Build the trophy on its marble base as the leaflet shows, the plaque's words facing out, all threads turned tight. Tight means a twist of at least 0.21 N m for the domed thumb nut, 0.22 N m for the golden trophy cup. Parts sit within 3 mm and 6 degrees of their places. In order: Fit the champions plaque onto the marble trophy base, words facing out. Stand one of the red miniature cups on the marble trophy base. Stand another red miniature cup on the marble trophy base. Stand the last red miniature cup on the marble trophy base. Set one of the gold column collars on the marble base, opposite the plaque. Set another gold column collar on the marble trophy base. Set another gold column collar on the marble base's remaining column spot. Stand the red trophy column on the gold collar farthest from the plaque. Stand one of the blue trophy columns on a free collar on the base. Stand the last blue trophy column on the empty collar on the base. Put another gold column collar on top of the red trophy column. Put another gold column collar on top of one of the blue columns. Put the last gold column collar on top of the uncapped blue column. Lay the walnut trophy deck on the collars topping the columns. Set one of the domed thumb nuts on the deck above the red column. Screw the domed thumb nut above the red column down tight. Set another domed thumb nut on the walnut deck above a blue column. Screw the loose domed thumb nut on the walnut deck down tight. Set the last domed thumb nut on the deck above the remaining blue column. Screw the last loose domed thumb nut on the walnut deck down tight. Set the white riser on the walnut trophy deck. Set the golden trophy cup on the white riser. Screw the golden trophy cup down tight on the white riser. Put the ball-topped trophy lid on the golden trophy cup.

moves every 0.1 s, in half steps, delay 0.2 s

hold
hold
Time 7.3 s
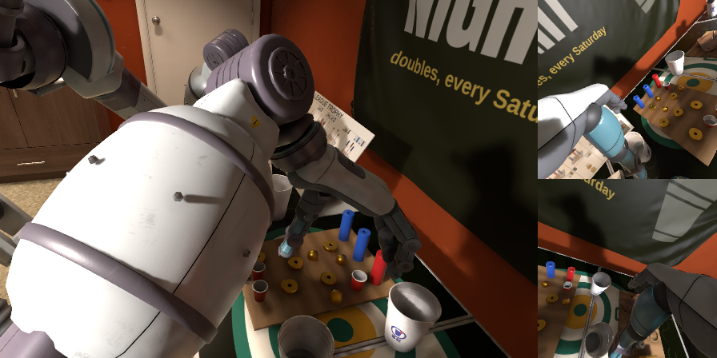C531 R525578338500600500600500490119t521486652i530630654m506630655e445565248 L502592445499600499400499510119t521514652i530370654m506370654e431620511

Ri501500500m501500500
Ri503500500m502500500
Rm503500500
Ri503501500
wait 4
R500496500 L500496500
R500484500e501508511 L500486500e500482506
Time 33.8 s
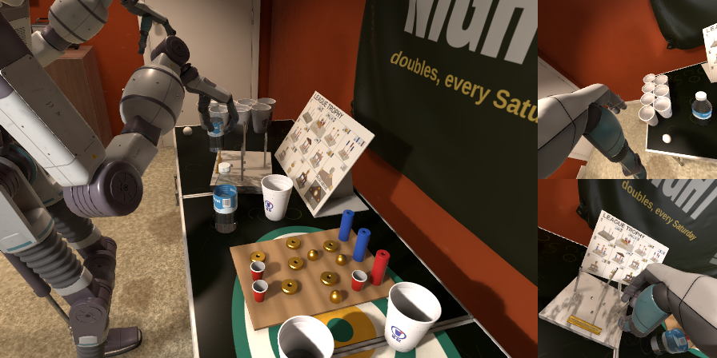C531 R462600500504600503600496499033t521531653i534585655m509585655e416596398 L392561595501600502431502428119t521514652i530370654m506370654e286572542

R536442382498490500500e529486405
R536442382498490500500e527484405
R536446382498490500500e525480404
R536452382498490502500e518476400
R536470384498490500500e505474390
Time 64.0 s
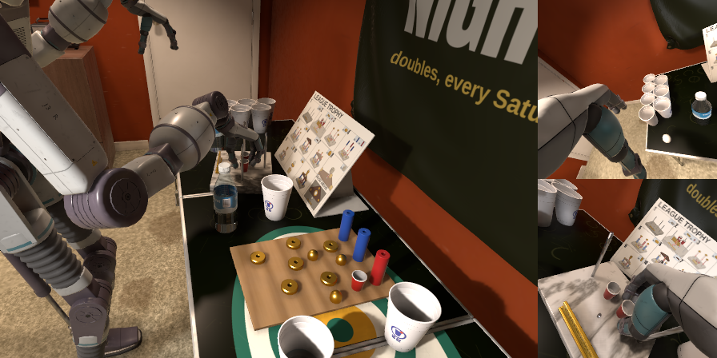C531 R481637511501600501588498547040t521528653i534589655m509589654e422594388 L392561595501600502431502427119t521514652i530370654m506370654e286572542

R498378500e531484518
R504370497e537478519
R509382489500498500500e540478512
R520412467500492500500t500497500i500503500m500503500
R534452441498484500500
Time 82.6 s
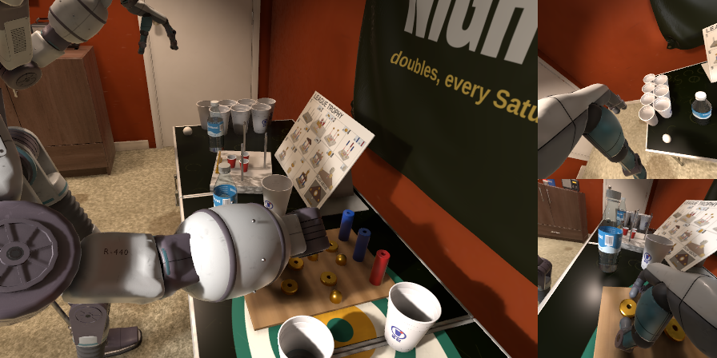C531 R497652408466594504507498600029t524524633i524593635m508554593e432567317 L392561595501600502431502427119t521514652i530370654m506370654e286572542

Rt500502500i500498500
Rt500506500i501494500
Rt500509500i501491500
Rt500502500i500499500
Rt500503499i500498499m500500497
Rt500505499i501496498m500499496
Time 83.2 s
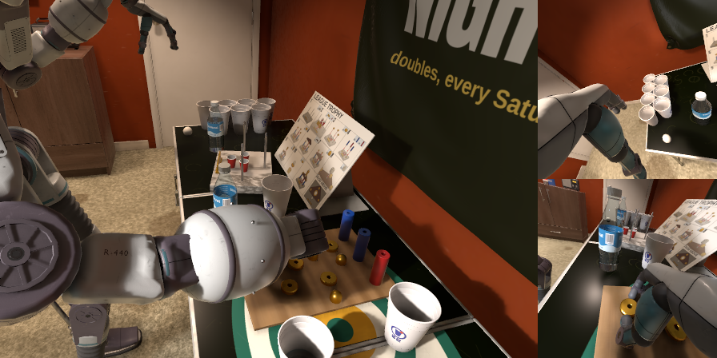C531 R497652408466594504507498600020t525529633i525586636m508554593e432567318 L392561594501600502431502427119t521514652i530370654m506370654e286572542

Rt500505499
Rm500500496
Rt500502499i500498499m500500496
Rm500500496
Rm500500496
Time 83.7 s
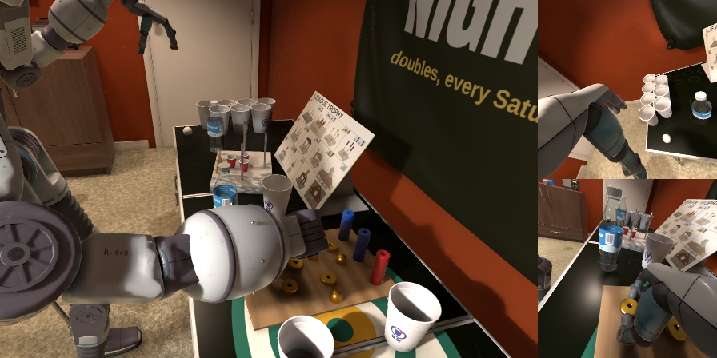C531 R497652408466594504507498600019t524531633i526586635m508554588e432567318 L392561594501600502431502427119t521514652i530370654m506370654e286572542

R500496500m500500496
R500486500
R502468500m500501498
R502436500
R500406502
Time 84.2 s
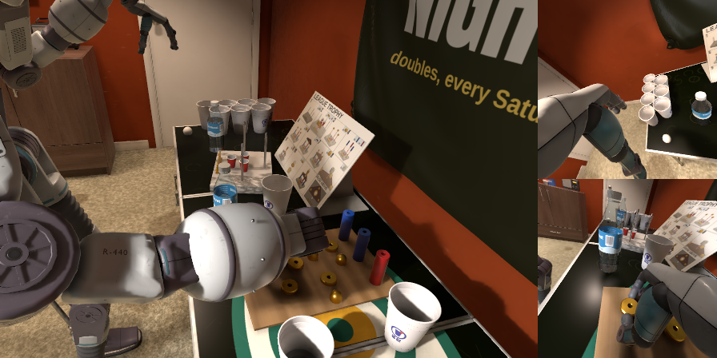C531 R497650408466594504507498600019t524531633i525587635m508554582e432567317 L392561595501600502431502427119t521514652i530370654m506370654e286572542

R499386510
R500386528500498502500i500496499e524464481
R502406560500496502500t501503499m500501498
R503434592500494502500t501504499i501495499
R503456621500492502500
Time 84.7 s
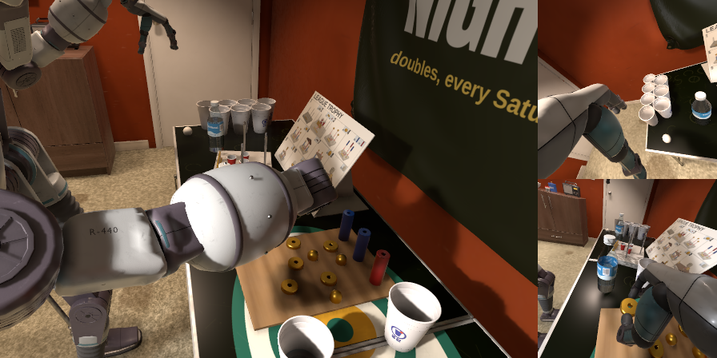C531 R497625412467594504506498600019t524531633i525586635m508555581e434558310 L392561594501600502431502427119t521514652i530370654m506370654e286572542

R505466635500492502500t500502500i500498500
R505470639500492500500
R505472637500492500500m500499501
R503470637502492500500i500497499
R503470639502492500500
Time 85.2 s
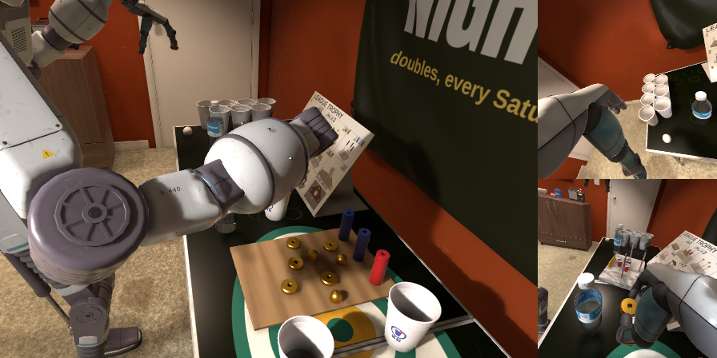C531 R498614444465594501499499600020t525531633i525586635m508556580e447563329 L392561595501600502431502427119t521514652i530370654m506370654e286572542

R503470639502492498500t500503499e550500612
R503470639500492498500t500502499
R503472637500492500500t500503499m500501500
R503472637502492500500t500504499i500496499m500501499
R503472637502492498500i501495498
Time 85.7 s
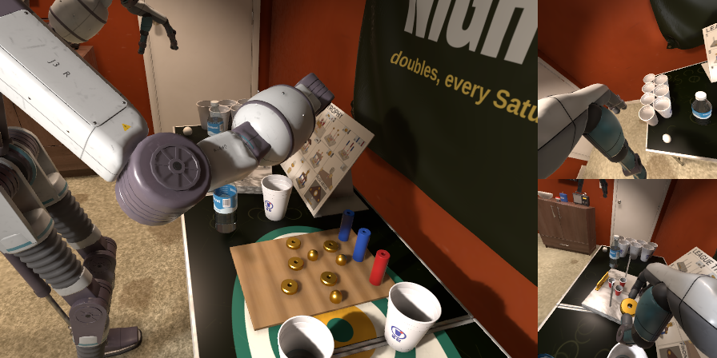C531 R499607480465594498491499600019t524531633i525586635m508555581e461565359 L392561594501600502431502427119t521514652i530370654m506370654e286572542

R504474631502494498500t501505499m500500499
R504482617500494498500t501506499i501494498
R503494591500496498500m500500499
R502504554t501507498i501493498
R501510524502500498500
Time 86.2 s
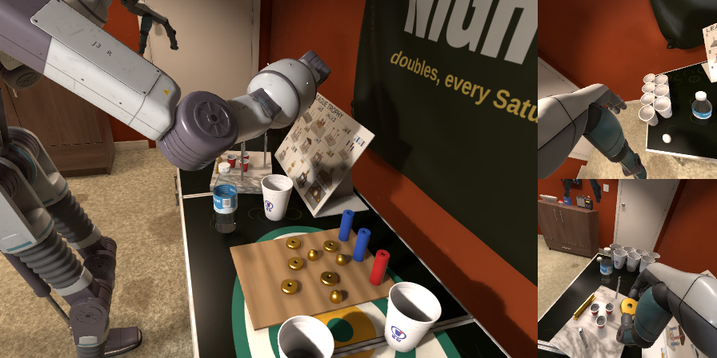C531 R499601514465594496484499599019t524531633i525586635m508556579e468559393 L392561595501600502431502427119t521514652i530370654m506370654e286572542

Ri501494498
Rt500504499i500496499
Rt500503499i500497499
Rm500500501
R500506500i500497499m500500502
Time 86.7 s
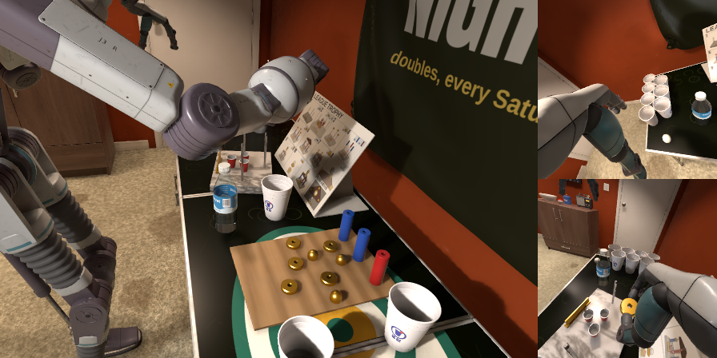C531 R500602519466594496484498599019t525531633i525586635m508556579e468558401 L392561594501600502431502427119t521514652i530370654m506370654e286572542

R500520498
R499534496
R501538496
R502534498
R500528500
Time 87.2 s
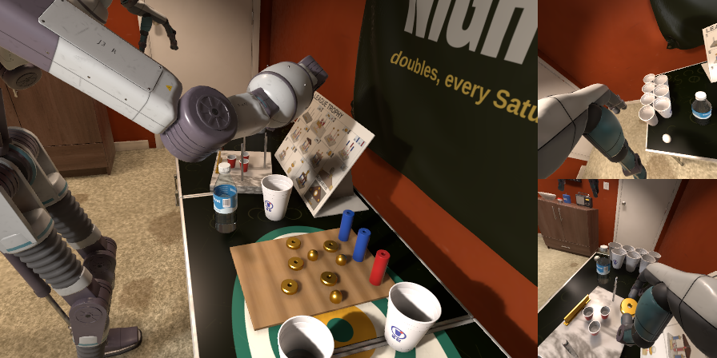C531 R499607518466594496484498599019t524531633i525586635m508556581e467559401 L392561594501600502431502427119t521514652i530370654m506370654e286572542

R498520500e500498502
R498510502
R500506502
R498510502498500500500
R500508502
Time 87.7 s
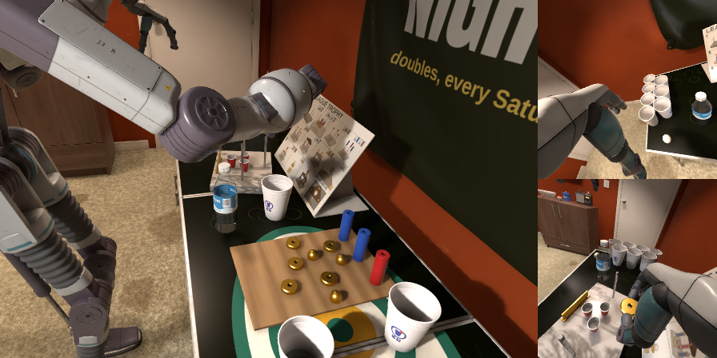C531 R500612518466594496484498599019t524531633i525586635m508556581e466560401 L392561595501600502431502428119t521514652i530370654m506370654e286572542

R500504502
R500506500
hold
hold
R500512500
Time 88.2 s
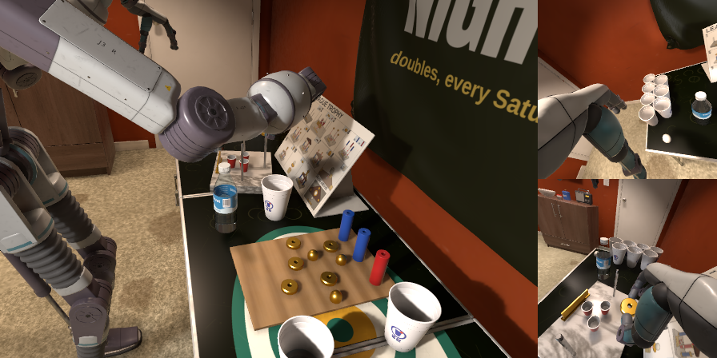C531 R500614519466594495484499599019t524531633i525586635m508556581e465560402 L392561595501600502431502427119t521514652i530370654m506370654e286572542

R500528500
R500552500
R500570500
R500586500
R500590500m500499501
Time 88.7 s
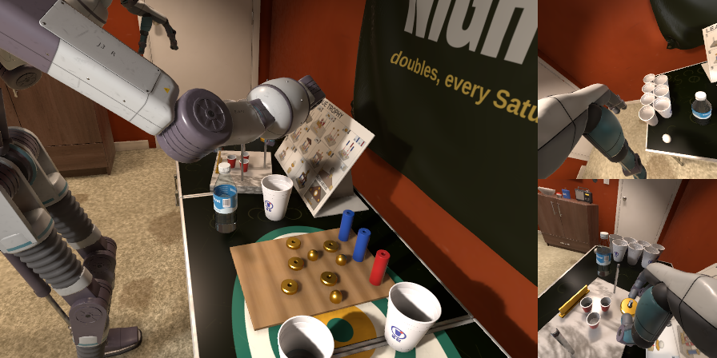C531 R500622519466594495484499599019t524531633i525586635m508556581e464561404 L392561594501600502431502427119t521514652i530370654m506370654e286572542

R500590500t501504499i501496499m500499500
R500584500t501505499i501495499m500500499
R500562500i501494499
R500536500i500495499
R502516500t500501500i500499500
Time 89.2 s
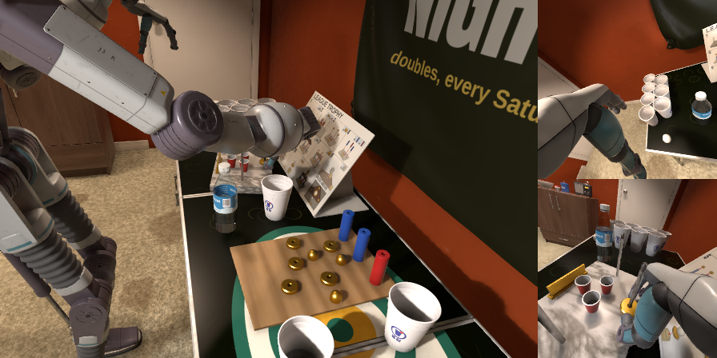C531 R499644519465594495484499599019t525531633i525586635m508555580e458565412 L392561595501600502431502427119t521514652i530370654m506370654e286572542

Rt500499500i500501500m500499501
hold
Rt500499500i500501500
Rt500498500i500502500
Rt500496501i500504500
Rt499493500i499506500m500500504
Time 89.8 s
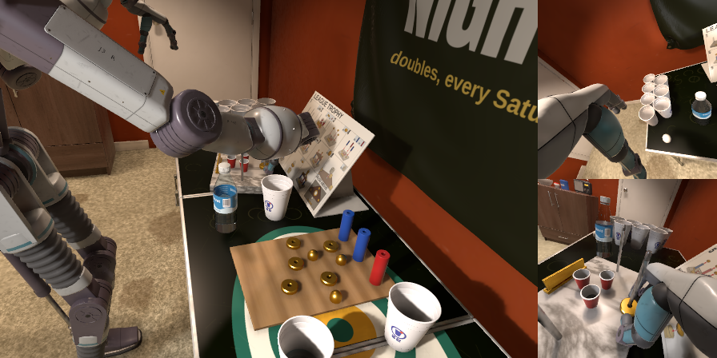C531 R500647519466594495484499599020t525530633i525587635m508555581e457565415 L392561594501600502431502427119t521514652i530370654m506370654e286572542

Rt499493501i499507500m500500507
Rt499493501m500500508
Rt499496501i499504500m500500507
Rm500500505
R500502498
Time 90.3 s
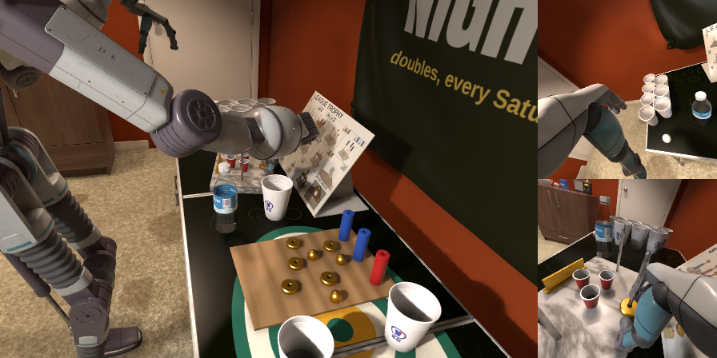C531 R500647519466594495484499599030t525524633i525594635m508554588e457565415 L392561594501600502431502427119t521514652i530370654m506370654e286572542

Rm500500502
Rt498498501i499500501
R500500498i499499501
R500490498t498499501
R500474500i500498501
R500438500t500501500i500498500e518494467
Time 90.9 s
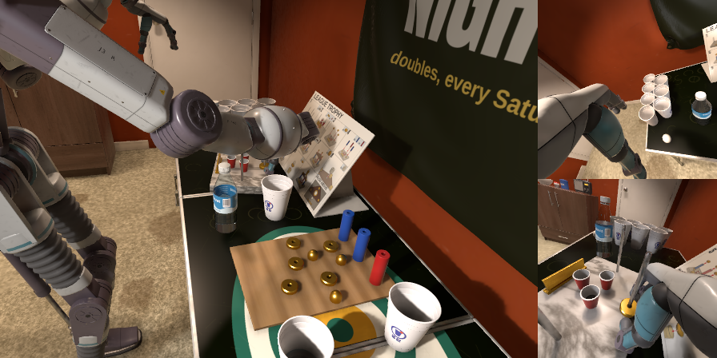C531 R500647519466594495484499599031t524522633i524594635m508554593e457565415 L392561595501600502431502427119t521514652i530370654m506370654e286572542

R500406500t501502499e524488456
R500382498i500499499e528482456
R499374496e529480460
R504380483500504502500e528482452
R507400465500510502500e521488436
